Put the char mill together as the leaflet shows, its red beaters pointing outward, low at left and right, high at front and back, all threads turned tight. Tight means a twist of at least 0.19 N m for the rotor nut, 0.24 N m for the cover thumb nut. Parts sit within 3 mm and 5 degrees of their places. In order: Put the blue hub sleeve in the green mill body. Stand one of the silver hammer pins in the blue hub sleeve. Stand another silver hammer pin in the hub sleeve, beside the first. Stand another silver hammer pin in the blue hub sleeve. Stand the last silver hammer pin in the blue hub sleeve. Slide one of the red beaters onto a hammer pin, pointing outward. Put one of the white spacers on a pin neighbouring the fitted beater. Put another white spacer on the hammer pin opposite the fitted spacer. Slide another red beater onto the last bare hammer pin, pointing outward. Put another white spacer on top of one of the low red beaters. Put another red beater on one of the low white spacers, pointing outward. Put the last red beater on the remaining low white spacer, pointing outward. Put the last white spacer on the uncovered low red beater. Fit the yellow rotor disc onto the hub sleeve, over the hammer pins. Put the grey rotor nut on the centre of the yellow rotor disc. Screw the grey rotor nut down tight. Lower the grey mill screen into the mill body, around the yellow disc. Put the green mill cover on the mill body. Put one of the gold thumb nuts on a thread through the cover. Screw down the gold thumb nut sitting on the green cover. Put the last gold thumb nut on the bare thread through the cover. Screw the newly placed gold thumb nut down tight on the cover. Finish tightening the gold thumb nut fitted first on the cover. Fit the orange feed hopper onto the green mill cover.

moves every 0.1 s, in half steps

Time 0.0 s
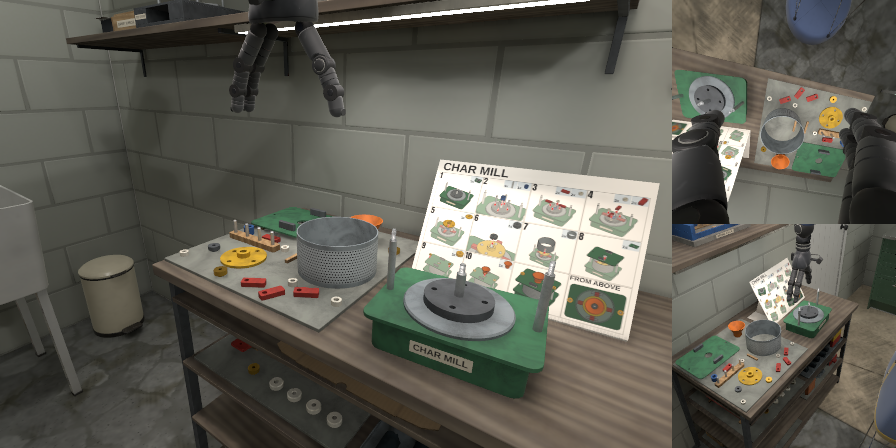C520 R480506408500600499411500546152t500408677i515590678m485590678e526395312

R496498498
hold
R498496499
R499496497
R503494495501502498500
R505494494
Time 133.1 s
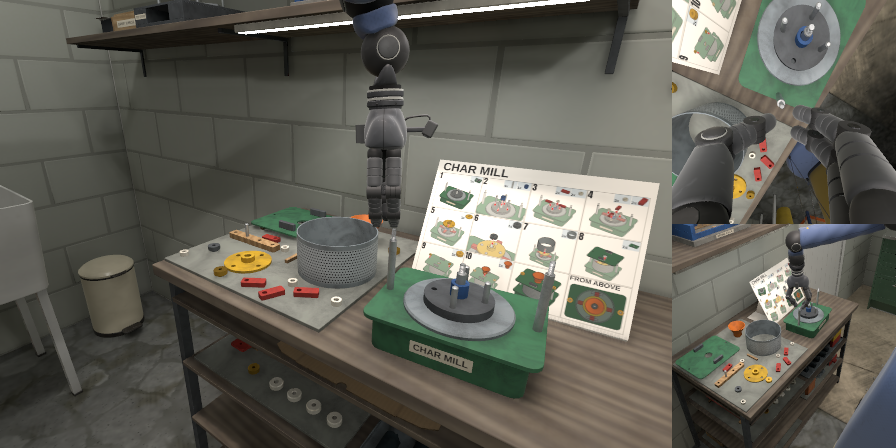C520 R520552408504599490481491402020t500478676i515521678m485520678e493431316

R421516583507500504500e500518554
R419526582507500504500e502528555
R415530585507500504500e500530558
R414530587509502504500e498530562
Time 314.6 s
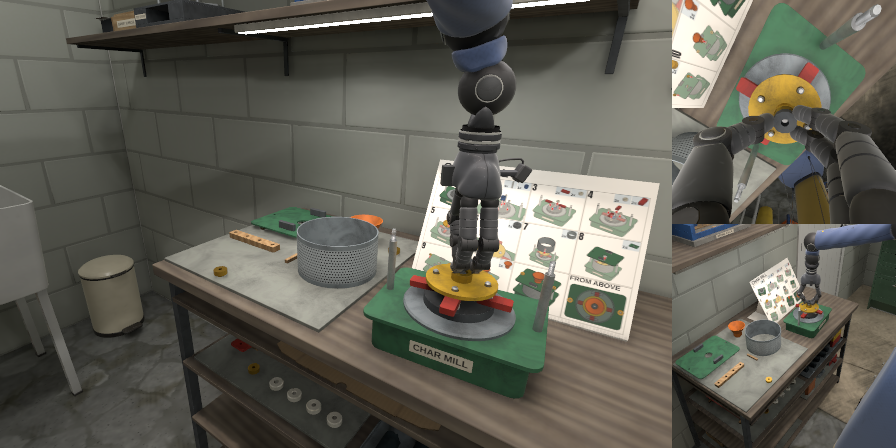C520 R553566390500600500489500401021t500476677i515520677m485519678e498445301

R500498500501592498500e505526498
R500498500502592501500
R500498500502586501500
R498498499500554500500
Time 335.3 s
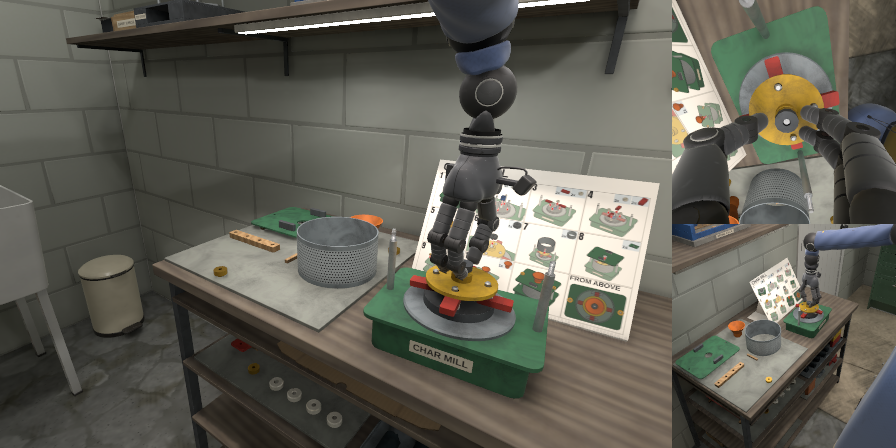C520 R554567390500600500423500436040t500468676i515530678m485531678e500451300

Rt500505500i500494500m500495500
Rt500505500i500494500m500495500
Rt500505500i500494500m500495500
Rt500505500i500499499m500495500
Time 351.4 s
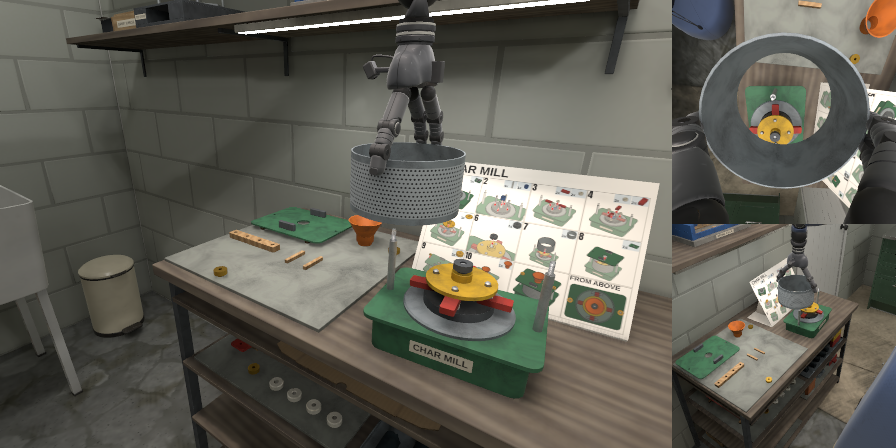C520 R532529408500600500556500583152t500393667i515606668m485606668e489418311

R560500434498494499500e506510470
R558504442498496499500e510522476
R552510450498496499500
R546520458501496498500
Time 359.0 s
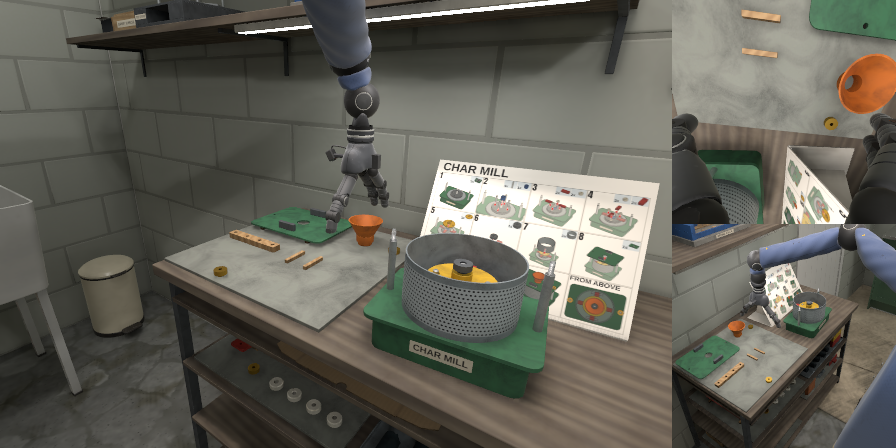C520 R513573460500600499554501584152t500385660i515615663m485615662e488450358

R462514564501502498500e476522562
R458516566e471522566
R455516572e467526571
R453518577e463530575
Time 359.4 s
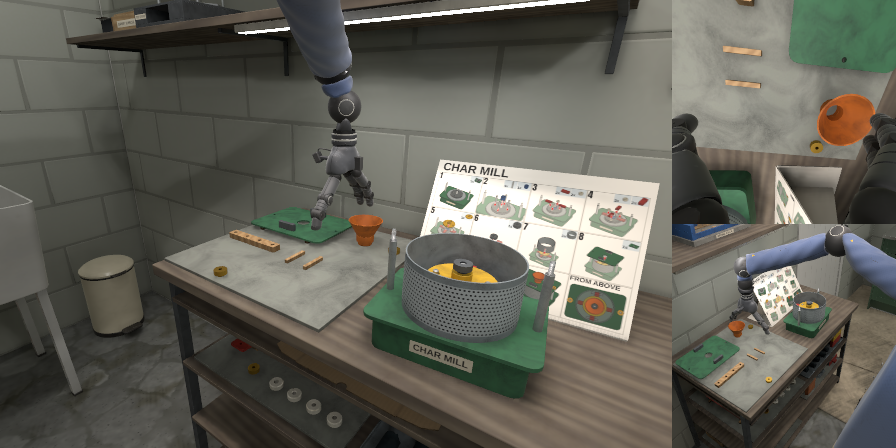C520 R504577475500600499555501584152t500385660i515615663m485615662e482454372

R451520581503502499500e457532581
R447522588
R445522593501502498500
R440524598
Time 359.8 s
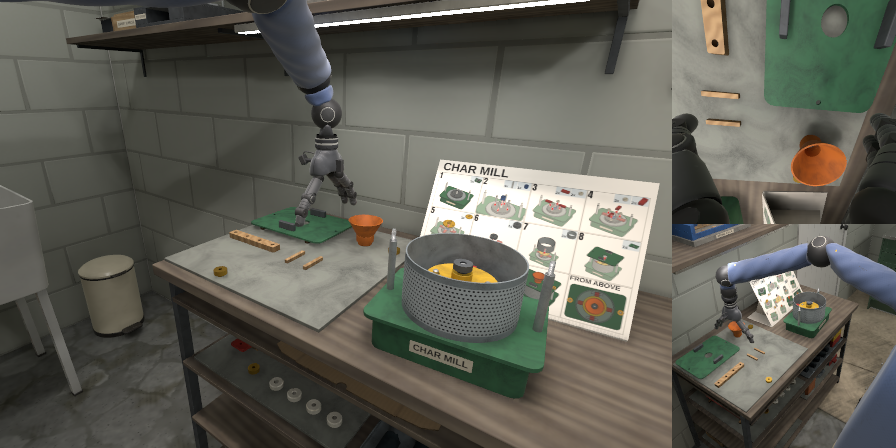C520 R493583495500600500556500583152t500385660i515615663m485615662e471461390

R439526599501502498500
R442526594e410548600
R449524584501502498500
R455520572
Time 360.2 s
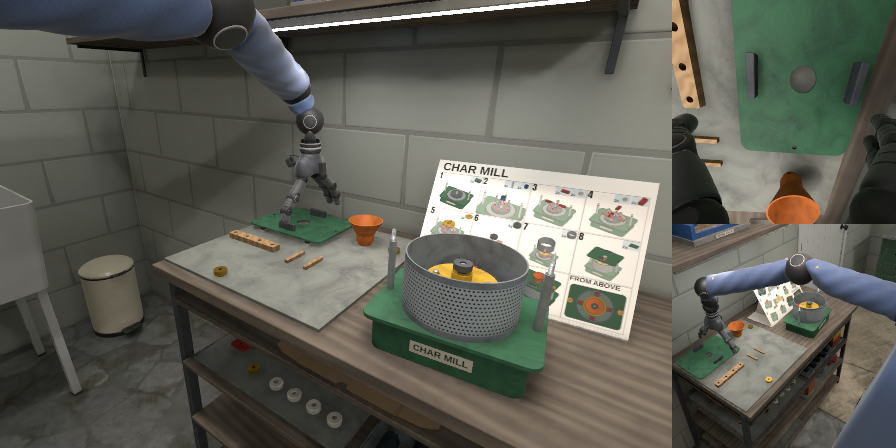C520 R481589515499600499558501582152t500385660i515615663m485615662e452470411

R463518560
R472514547
R476510535
R483506521e445536535
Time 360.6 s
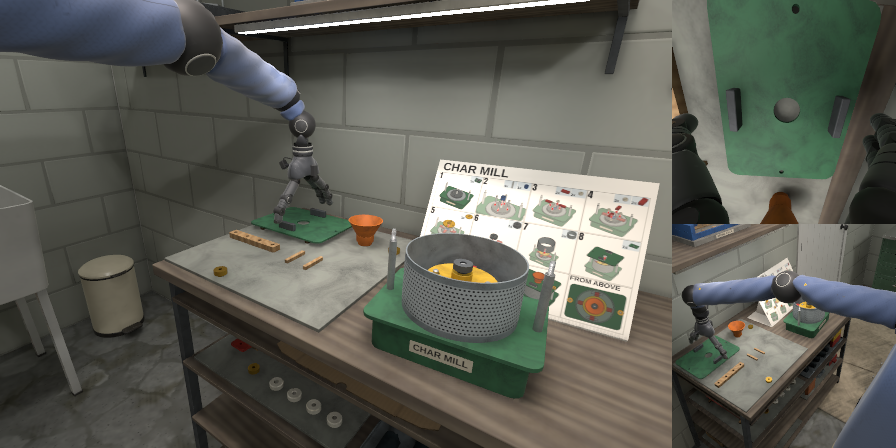C520 R476592525500600499558501582152t500385660i515615663m485615662e435480423

R488502510
R495500502
hold
R496500494500502500500
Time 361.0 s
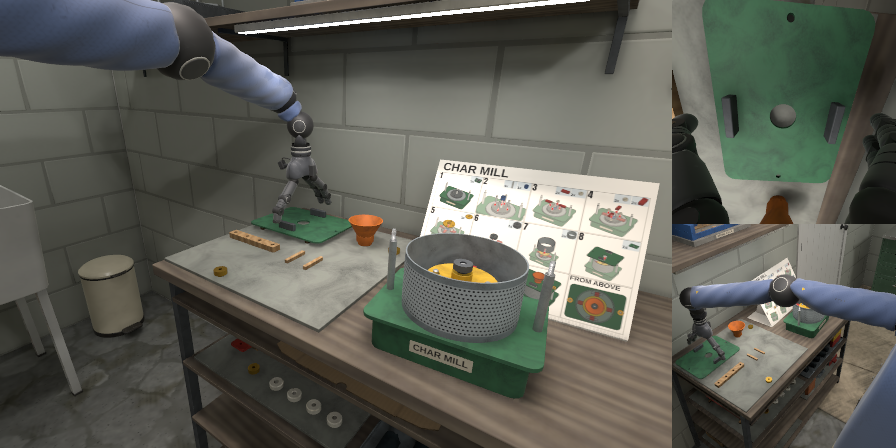C520 R475593526500600500558500582152t500385660i515615663m485615662e431482426

hold
R496498494
hold
hold
R498506490t500503503i500497501m500497501
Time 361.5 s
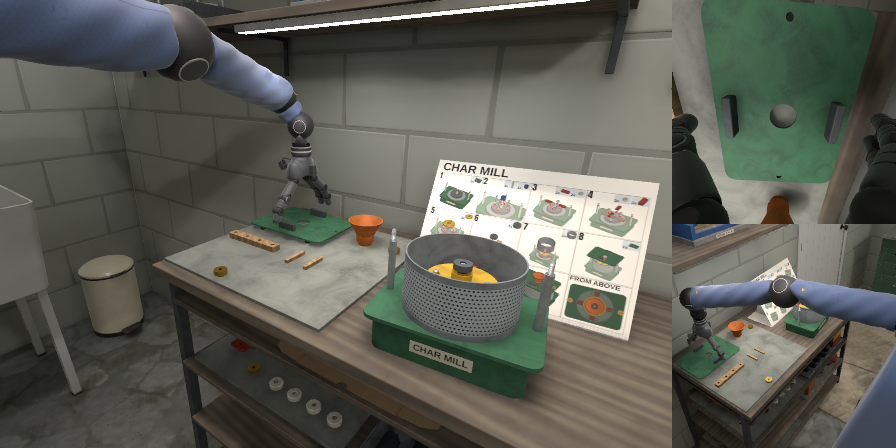C520 R475593526500600500558500581152t500385660i515614663m485615662e431482426

R499516488t500511509i500489507m500489507
Rt500511509i500489507m500489507
R496502494t500511508i500493505m500493505
Rt500504503i500495503m500495503
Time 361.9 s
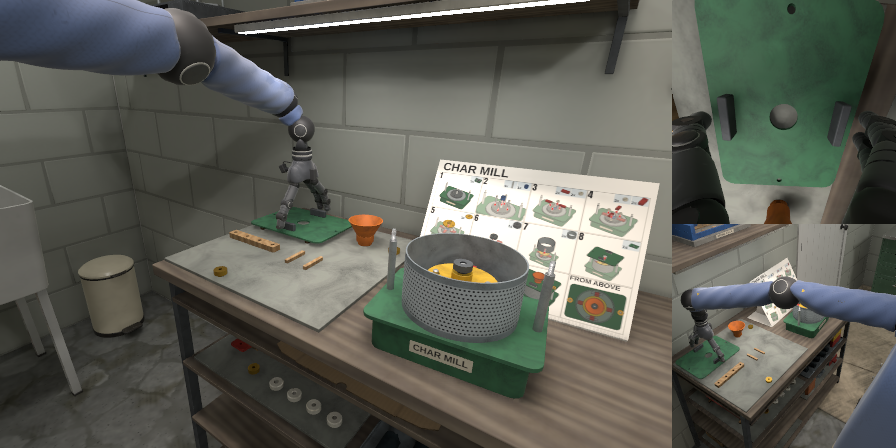C520 R476595526500600500558500581152t500397669i515604669m485604669e431484426

Rt500503503i500496503m500496503
Ri500496503m500496503
Rt500501500i500501500m500500501
Rt500508504i500495503m500495503
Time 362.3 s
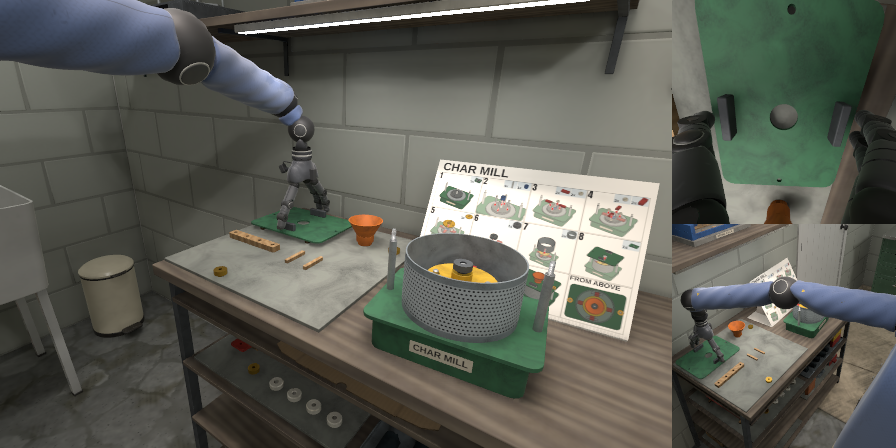C520 R476595526500600500558500581152t500399671i515601672m485602672e431484426

hold
Rt500503502i500495503m500494503
Rt500502501i500496502m500496502
Rt500501501i500497502m500497502
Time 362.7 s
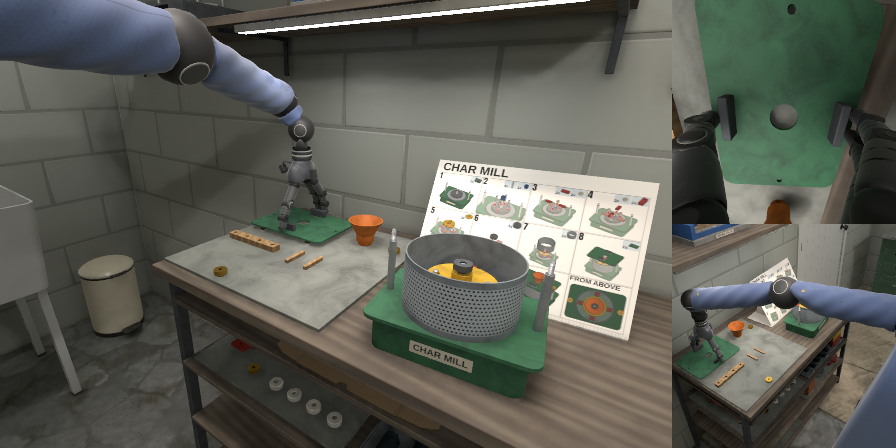C520 R476595526500600500558500581152t500405674i515596675m485595675e431484426

Rt500502501i500497502m500498502
Rt500502502i500497502m500498502
Rt500503501i500496502m500496502
Rt500504501i500496502m500494502
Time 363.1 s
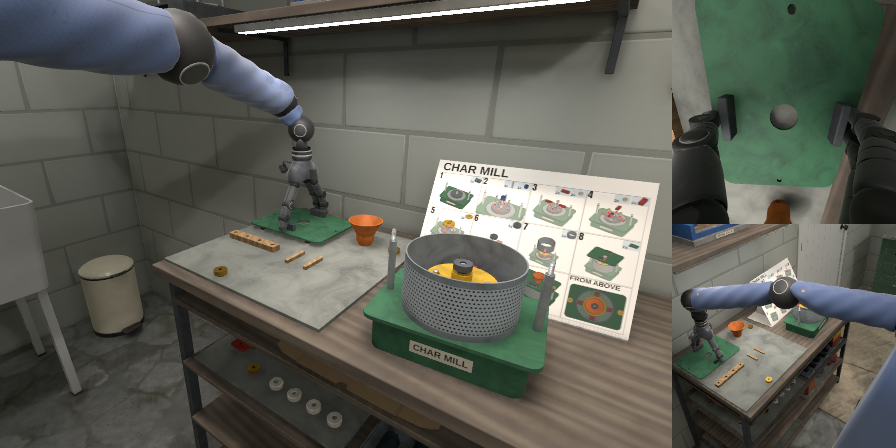C520 R476595526500600500558500581152t500407676i515592677m485592677e431484426

Rt500500499i500496501m500494501
Rt500504502i500498501m500498501
Rt500517506i500489504m500489504
Rt500531509i500479507m500479507
Rt500535509i500475507m500474507
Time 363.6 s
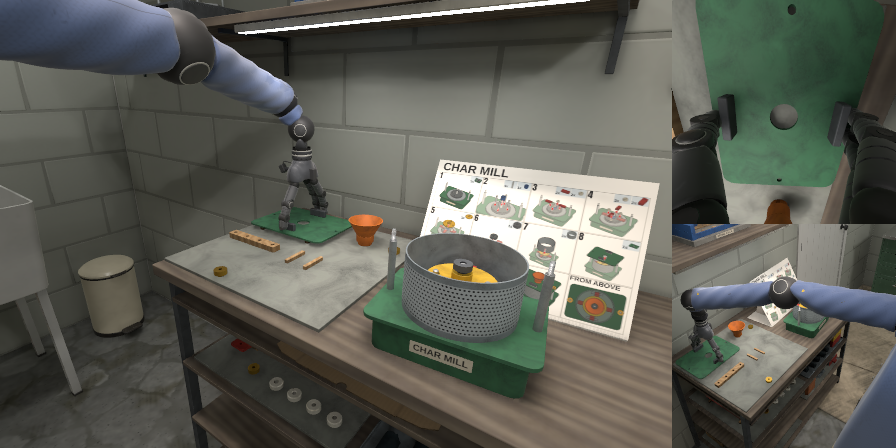C520 R476595525500600500558500581152t500409677i515590678m485590678e431484426

Rt500535508i500471507m500471507
R496498494t500536507
hold
R496494494
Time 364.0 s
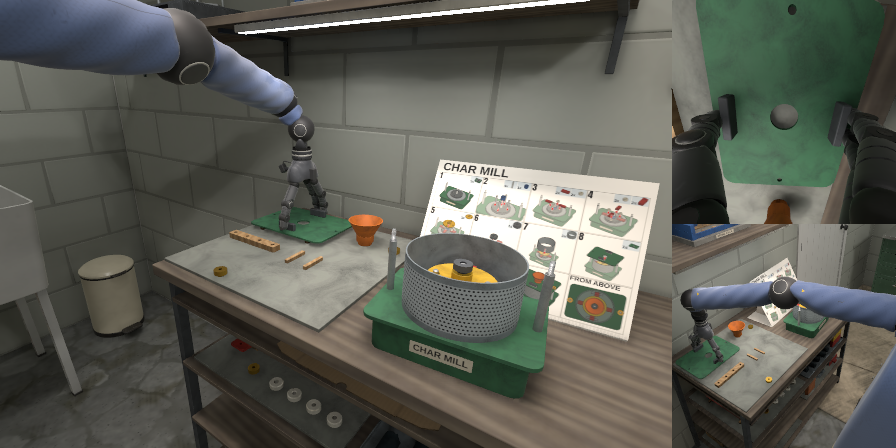C520 R476595525500600499558501581152t500410677i515590678m485590678e431484426

R496488494
R496482494
R496476496
R494474495
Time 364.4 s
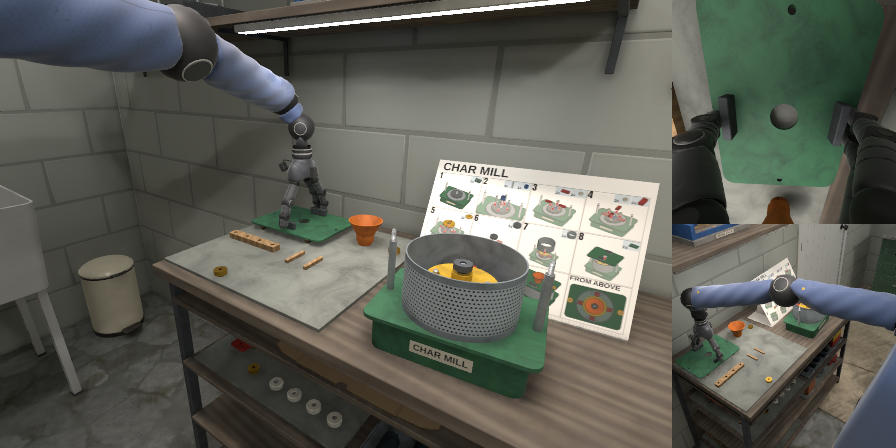C520 R476593526500600500558500581152t500410676i515590678m485589678e432482425

R495474493
hold
R496488494
hold
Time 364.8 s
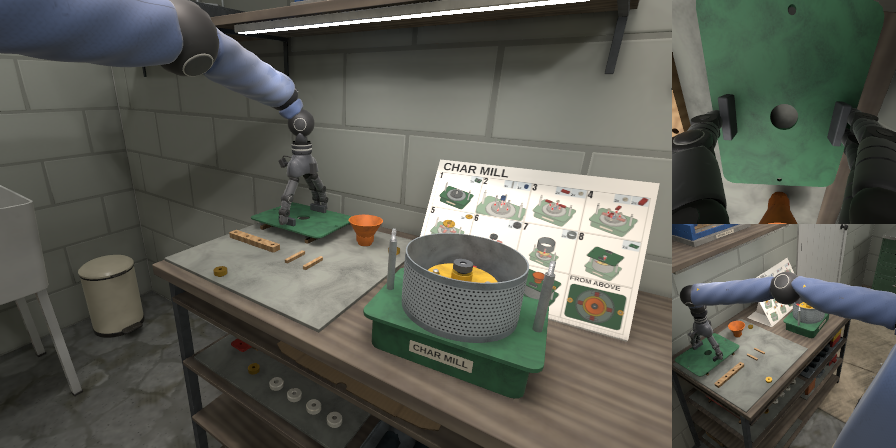C520 R476591526500600500558500581152t500410676i515590678m485589678e433480425

hold
hold
hold
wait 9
R494490490
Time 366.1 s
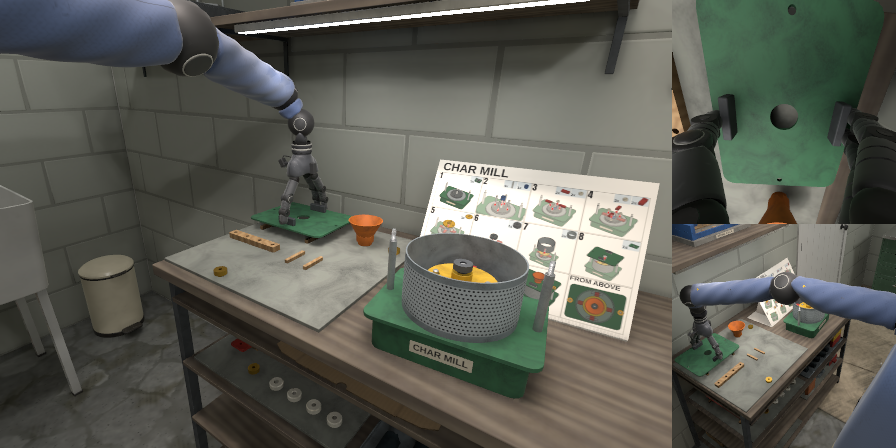C520 R475591526500600500558500581152t500410676i515590678m485589678e433480425

R491488487
R488482479
R481478471
R478472460
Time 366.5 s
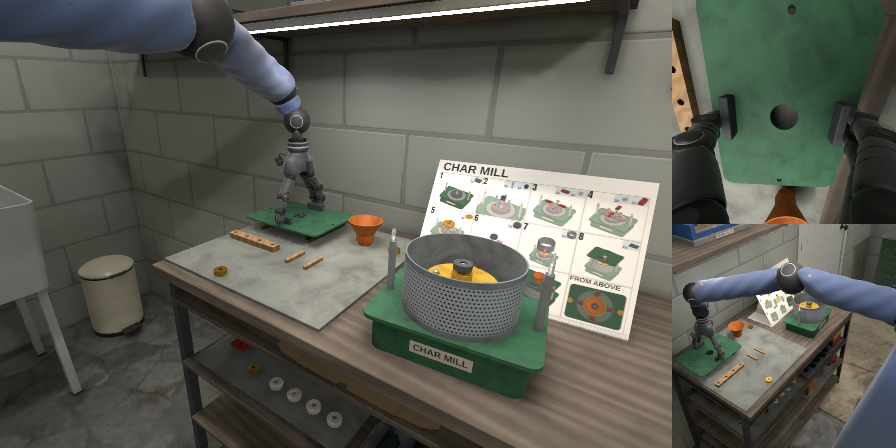C520 R473588521501600500558500581152t500410676i515590678m485589678e442474419

R476468450
R474462440
R470460429501498503500e568460435
R471456419e570458427
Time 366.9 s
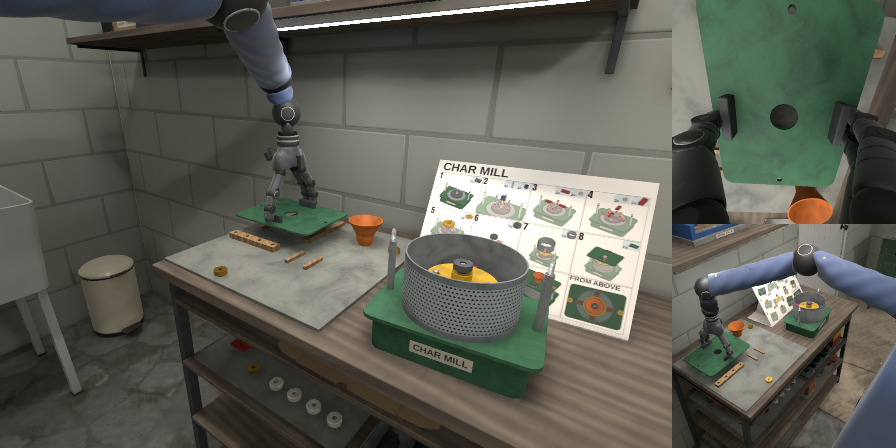C520 R467582508501600501557499582152t500410676i515590678m485589678e459464404

R475454411499498502500e563462427
R485454410e556466427
R494458408e552472427
R505456409498498504500e548472426
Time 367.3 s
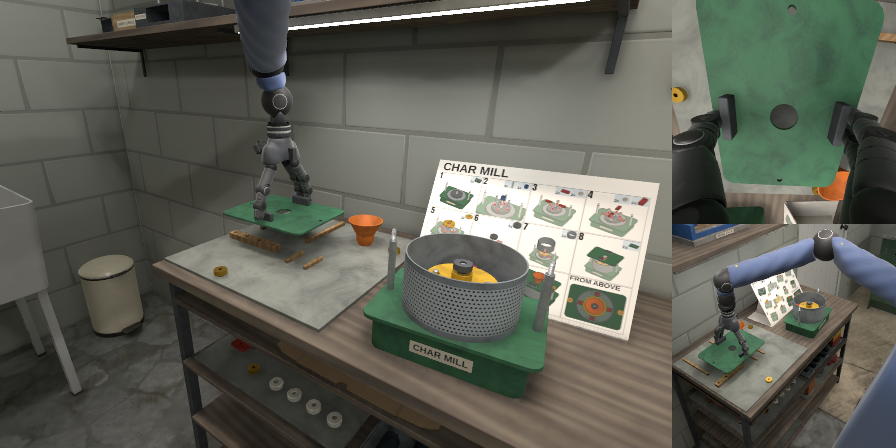C520 R465573488501600501557498582152t500410676i515590678m485589678e474455385

R516454410e544472426
R528454413e539472426
R537454416497498501500e535472426
R545456418e532478427
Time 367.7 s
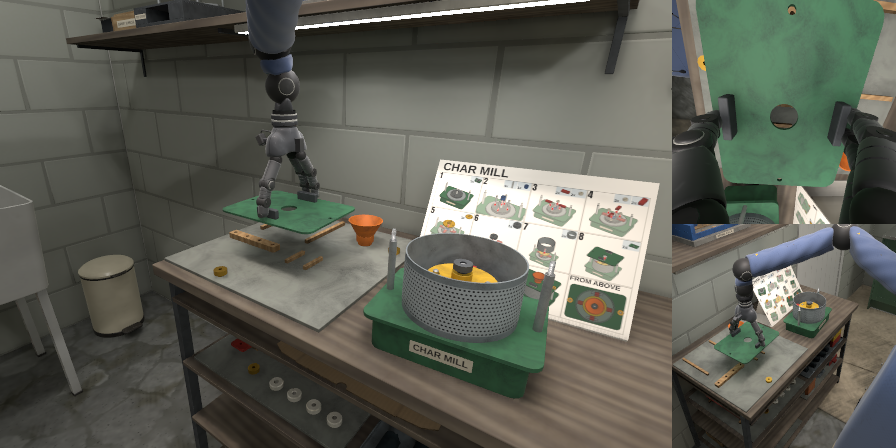C520 R473565469501600501555498583152t500410676i515590678m485589678e484448367

R551456420e522462433
R554454422e513442433
R554454422499498502500e514454431
R552454423e517470426
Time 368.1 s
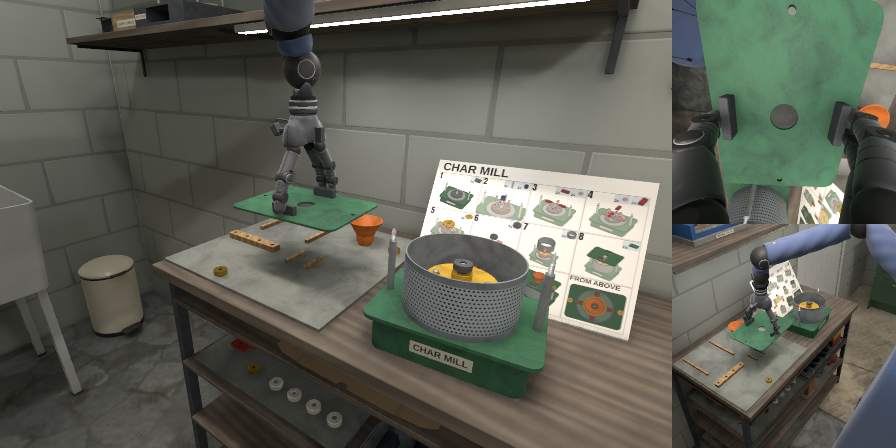C520 R485557452500600501554499584152t500410676i515590678m485589678e489438349

R552454423e515478429
R552456427498498499500e513482433
R552462427e512488435
R555468429e510490436
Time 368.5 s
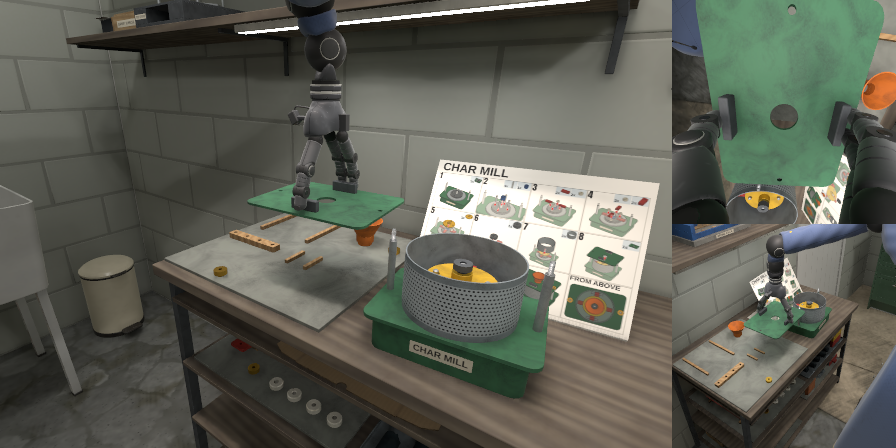C520 R497550436500600501553499585152t500410676i515590678m485589678e492433332

R557476430e508494439
R562480435e508498444
R565484436500498500500e508502448
R571490437e507506454
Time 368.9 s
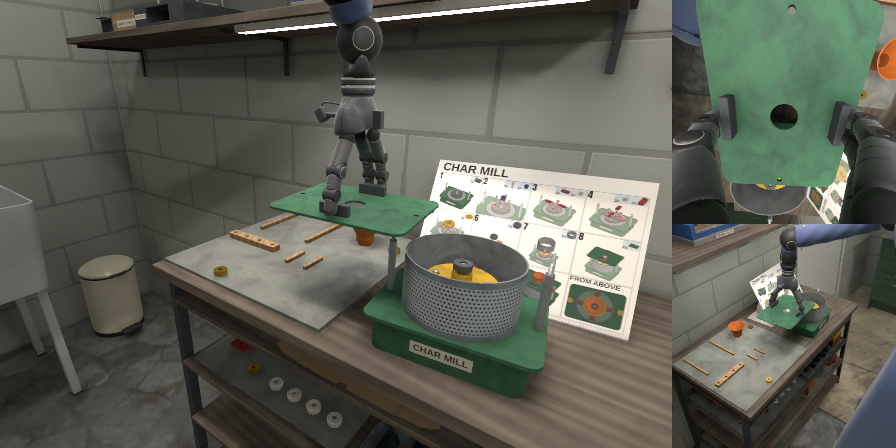C520 R512548421500600501553499585152t500410676i515590678m485589678e494432318

R576494437498498499500e506508461
R577494435e505508462
R579494436e504508464
R579492436e503508468
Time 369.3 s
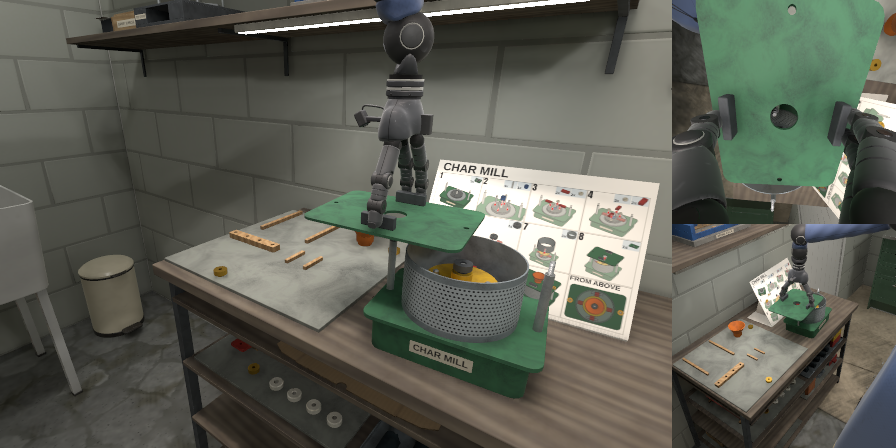C520 R530548407499600500552500586152t500410676i515590678m485589678e495433308

R576494437499498497500e503508472
R569496443e504512478
R563498446e504510484
R554500455e504514491
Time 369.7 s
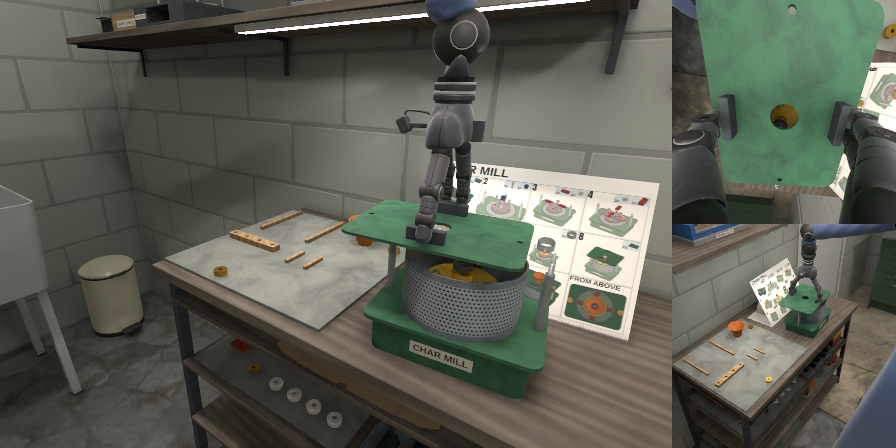C520 R545549395500600500551500586152t500410676i515590678m485589678e495434301

R543498463e504514496
R531498473e504512500
R523498480e506520501
R513498487500498500500
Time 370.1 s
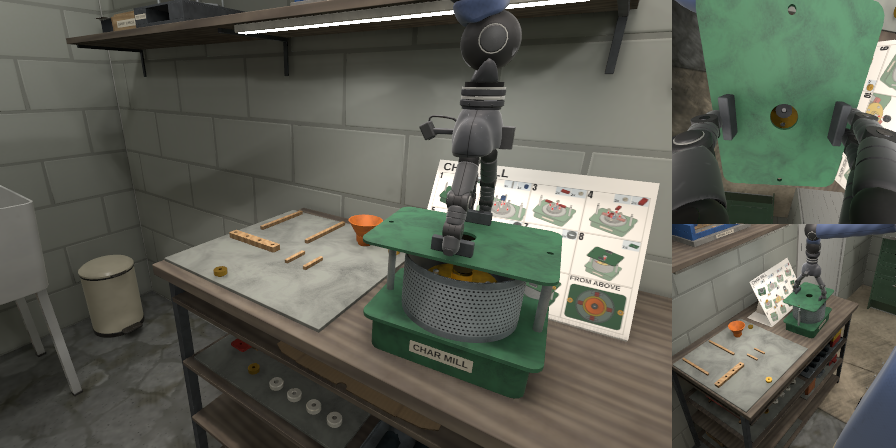C520 R553551390500600500551500586152t500410676i515590678m485589678e496437299

R506498492
R501494498
hold
hold
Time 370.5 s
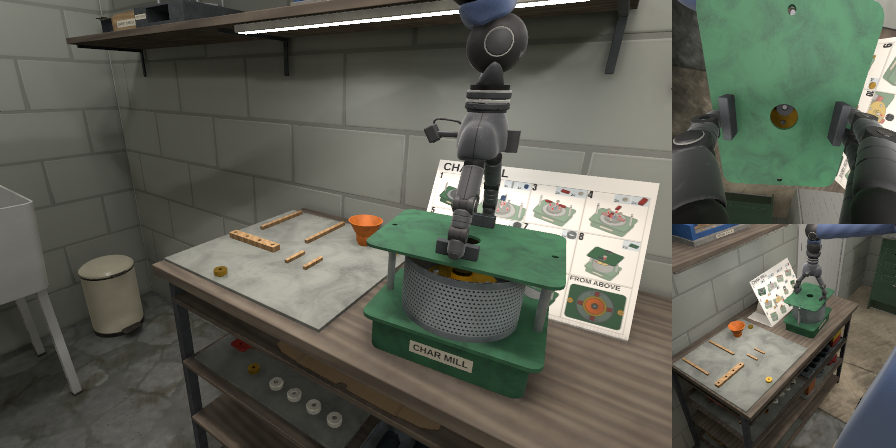C520 R554552389500600500550500587152t500410676i515590678m485589678e496438299

hold
hold
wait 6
R497492501498500499500
R496494503
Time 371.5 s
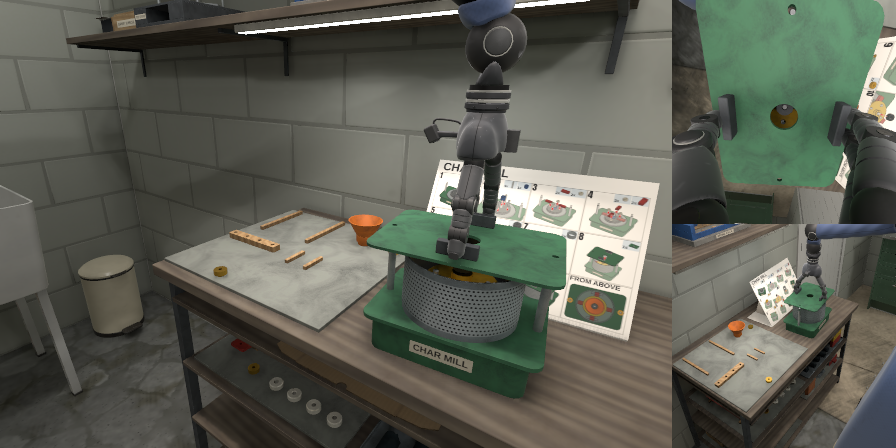C520 R554552389500600500550500587152t500410676i515590678m485589678e496438299

R496496503
hold
R496498500
R496504500
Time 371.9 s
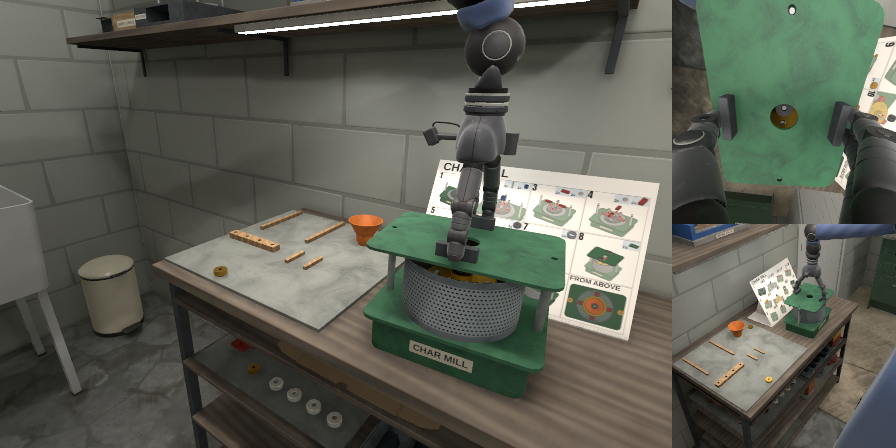C520 R554553389500600499550500587152t500410676i515590678m485589678e497438300

R496512500
R497514501
R497510501t500537508i500473507
R497502501
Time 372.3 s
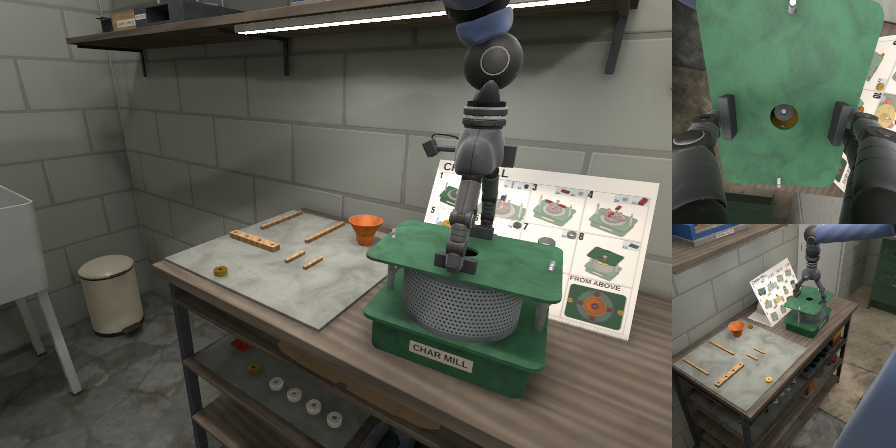C520 R554557389500600499550501587152t500410676i515590678m485589678e497441300

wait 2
R496498498t500518506i500487505m500486505
Rt500499500i500500501m500500501
Rt500499500i500501500m500501500
Rt500498499i500502499m500502499
Rt500497499i500502498m500502498
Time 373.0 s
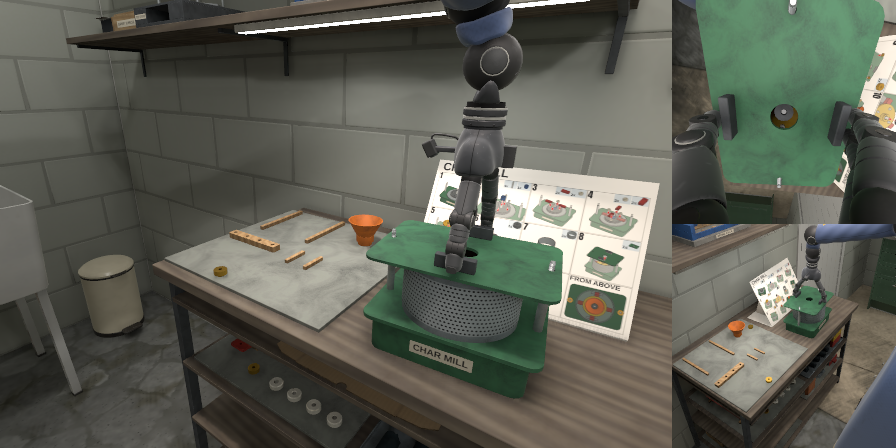C520 R554557389500600500550500587152t500407676i515593677m485592677e497441300

Rt500494497i500505497m500505497
Ri500505497m500505497
Ri500502499m500503499
Rt500499500
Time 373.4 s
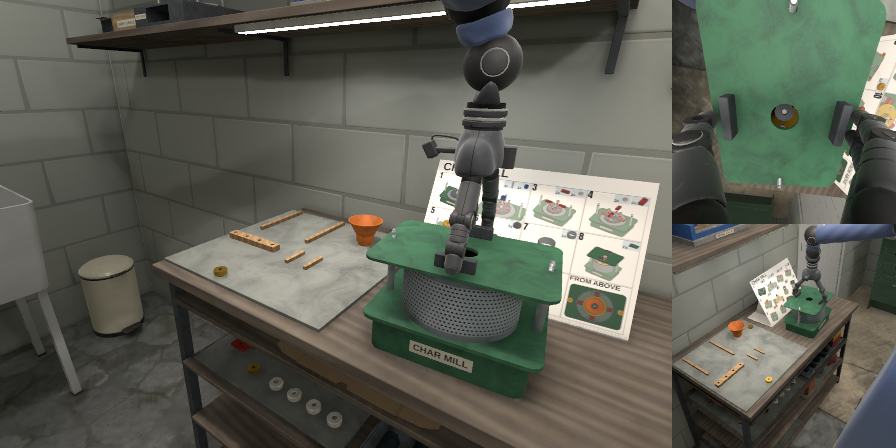C520 R554558389500600500550500587152t500402673i515597674m485597674e497441300

hold
Rt500501500m500499500
Rm500499500
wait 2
R496492500
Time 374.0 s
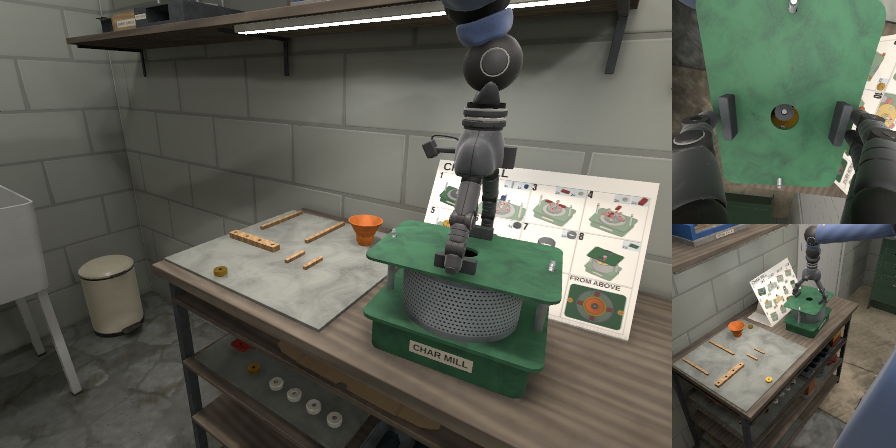C520 R554558389500600500550500587152t500402673i515597675m485596675e497441300

R496484500
R497476501
R497470501
R496472500
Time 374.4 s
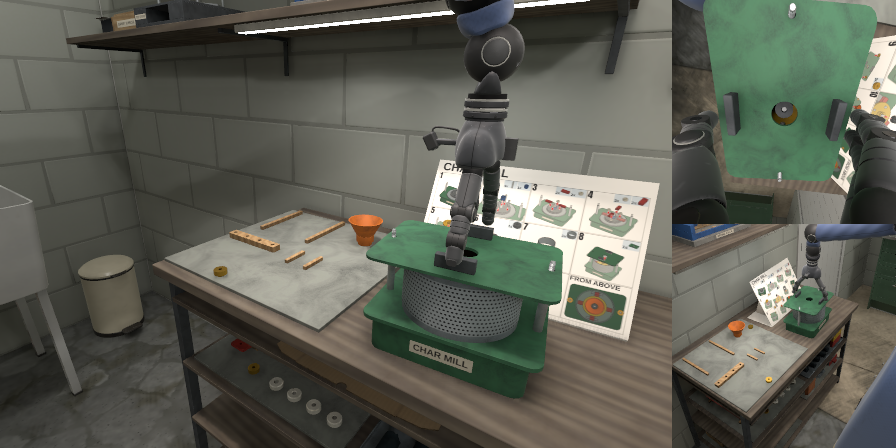C520 R554554389500600500550500587152t500402673i515597675m485596675e497439300

hold
hold
R497498501
hold
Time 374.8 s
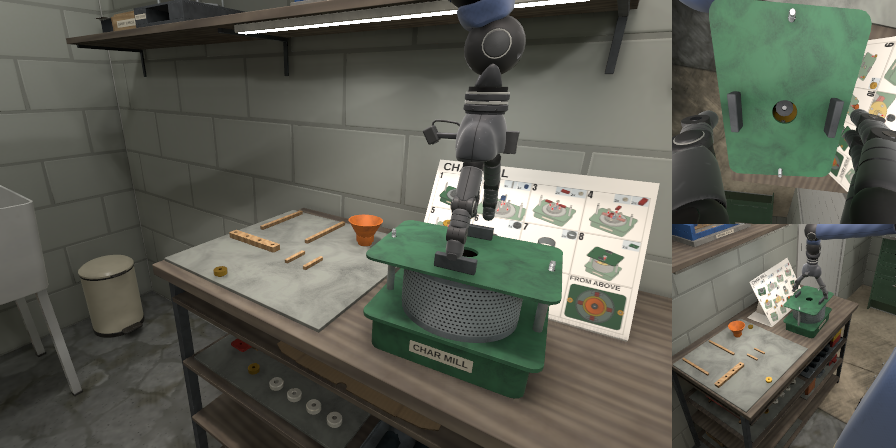C520 R554552389500600500550500587152t500402673i515597675m485596675e497439299

Rt500507504i500492504m500493504
R496494500t500511504i500488504m500489504
R492492503t500511503i500489503m500489503
R488490505t500507501i500489501m500489501
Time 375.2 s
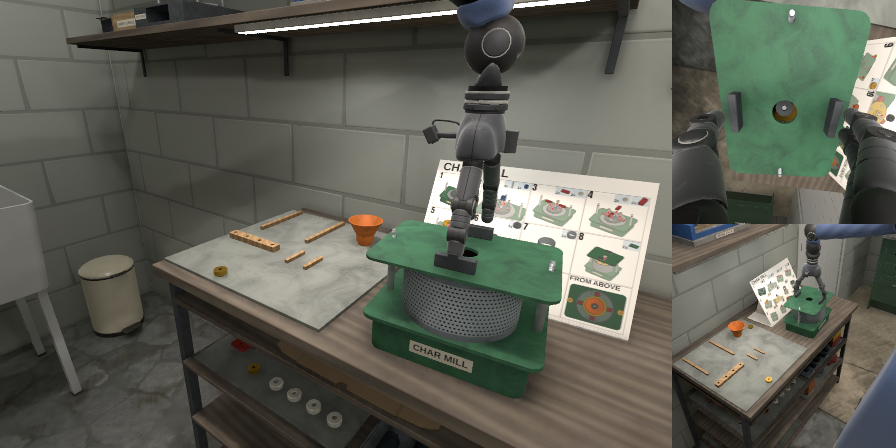C520 R553552389500600500550500587152t500412677i515586678m485586678e497438299

R483490507500496500500i500489500m500489500e498494508
R475490510500494500500t500503500i500489500m500489500
R469488513500494500500t500509500i500490500m500489500
R463488515500494500500t500510500i500490500m500489500
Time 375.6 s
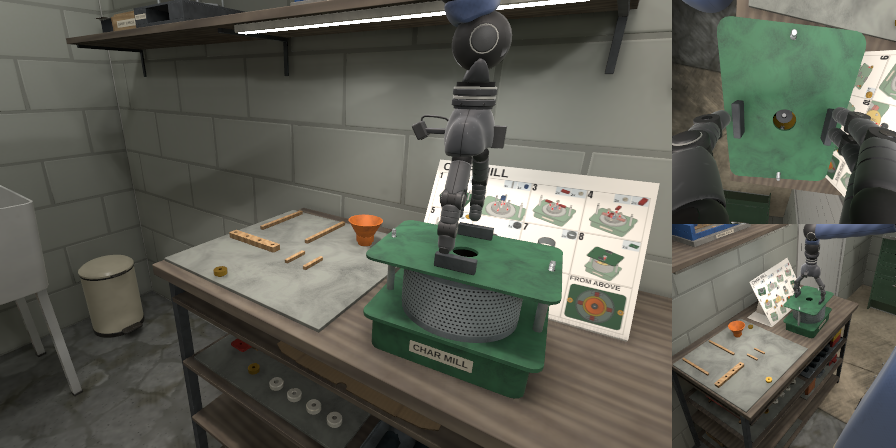C520 R549550392500600500547500588132t500418677i515573679m485573678e496436299

R457492519500492500500t500509500i500489500m500489500
R452494521500490500500t500508499i500489499m500489499
R448496523500488500500t500508500i500489500m500489500
R445500526500488500500t500509500i500489500m500488500e500498509
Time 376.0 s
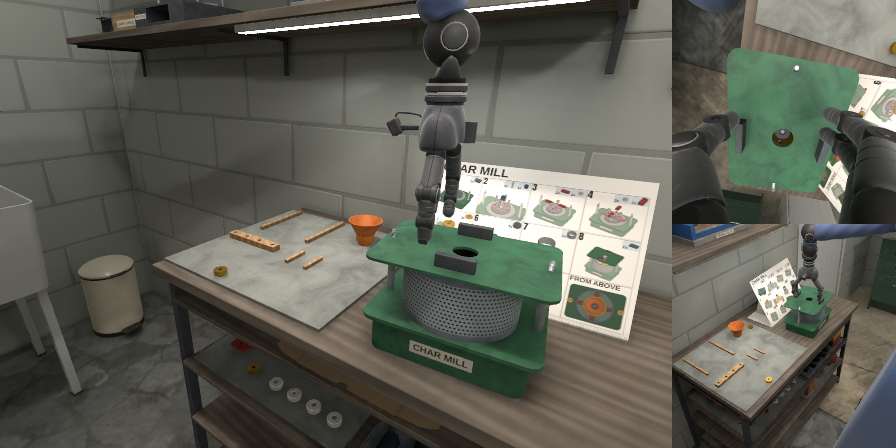C520 R539550396501600500541500591107t500430677i515559678m485559678e496436299

R443504525500488500500t500509500i500488500m500488500e499496511
R444504523502488501500t500510500i500488500m500488500
R445506524502488501500t500510500i500488500m500488500
R446506522500490500500t500510500i500488500m500488500
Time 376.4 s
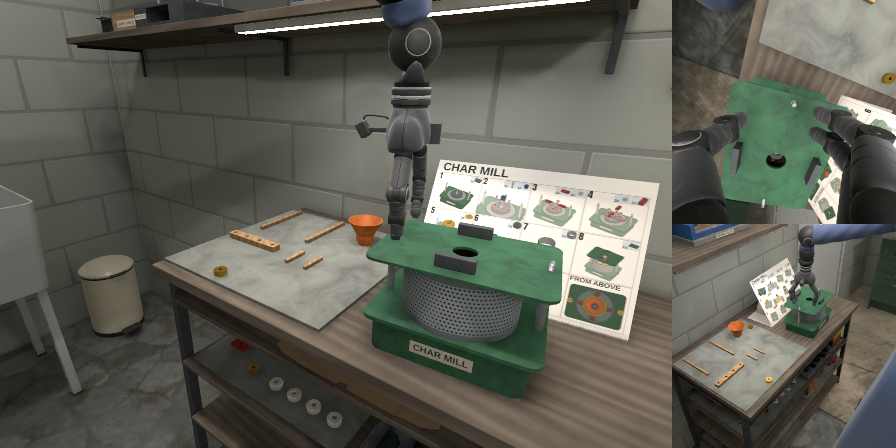C520 R528551401501600500532500595081t500441677i515545678m485545678e496435301

R445510524499490502500t500509500i500488500m500488500
R445510524499488502500t500510500i500489500m500489500
R447512525500488500500t500511500i500495500m500495500e502504519
R445514524502488501500t500512500i500496500m500496500e501502516
